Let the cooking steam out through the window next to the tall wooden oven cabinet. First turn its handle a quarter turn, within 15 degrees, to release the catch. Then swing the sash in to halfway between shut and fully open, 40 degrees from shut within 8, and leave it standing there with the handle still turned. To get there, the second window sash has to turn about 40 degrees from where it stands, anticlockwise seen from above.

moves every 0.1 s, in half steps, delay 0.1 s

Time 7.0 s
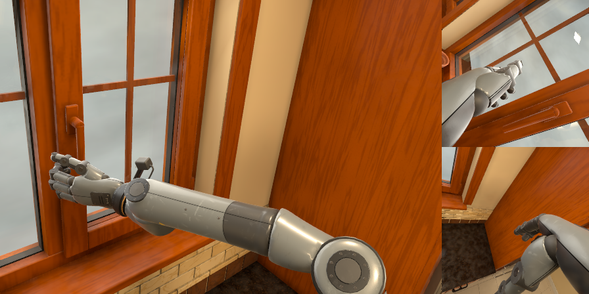C526 R607550376499600501504499600096t517487622i529606623m506607625r482607621e654567308 L440606428461492592591484538000t566405579i527419605m506415611r484421605e555592347

hold
L502498499500500500500
L500500500
L499502502
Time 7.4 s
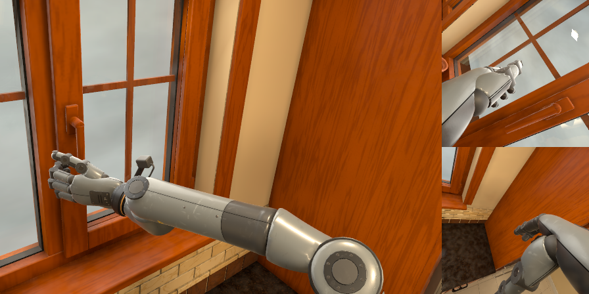C526 R607550376499600501504499600096t517487622i529606623m506607625r482607621e654567308 L440606429461495592591487538000t566405579i527419605m506415611r484421605e554592347

L496508507
L492514515
L485520527
L482522537
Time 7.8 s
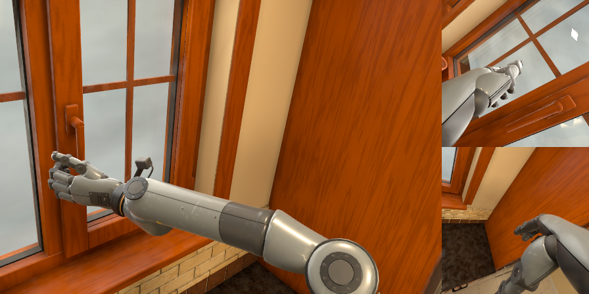C526 R607550376499600501504499600096t517487622i529606623m506607625r482607621e654567308 L439608431461495592591487538000t566405579i527419605m506415611r484421605e552594348

L483516539
L483508541500502500500
L485500546
L484496549
